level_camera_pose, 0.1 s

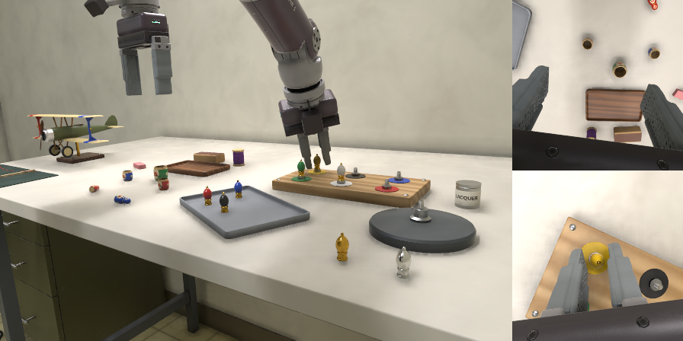R 108 141 734, 19 91 37, 98 -19 -4, 24. L -197 -1 738, 0 100 0, -71 0 71, 94. Camera 188, -1 21 98, 100 4 0
R527535433519591537598481496024 L451500435500600500429500571094

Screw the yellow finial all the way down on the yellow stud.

R527535433519591537585466540024 L451500434500600500429500571094
